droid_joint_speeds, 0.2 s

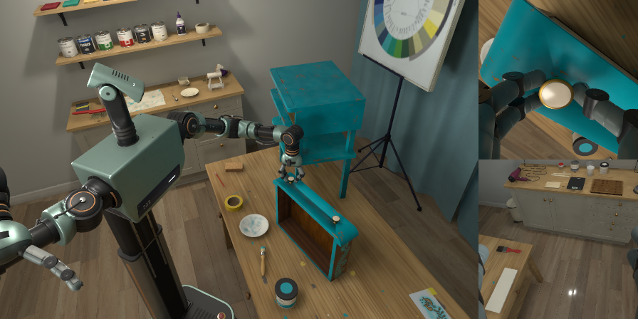R joints 63 101 120 -98 101 -46, 365 -516 861, 77 -39 -50, -47 -88 -4, 126, tips 0 -75 146, 12 74 147, -12 74 147. L joints 6 57 104 60 -103 -168, 430 468 331, 0 -1 -100, 100 1 0, 23, tips 0 20 145, 12 -19 146, -12 -20 146. Torso joints 928. Camera 809 -561 1324, -41 67 -62, 88 47 -9

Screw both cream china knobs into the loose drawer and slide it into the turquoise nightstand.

[-0.01, 0.02, 0.00, 0.01, -0.02, 0.00, 0.00, 0.000, 0.000, 0.000, 0.000, 0.000, 0.000, 0.000, 0.000, 0.000, 0.00, 0.01, 0.00, 0.01, 0.00, 0.20, 0.80, 0.000, 0.029, 0.006, 0.000, -0.021, 0.003, 0.000, -0.021, 0.003, 0.000]
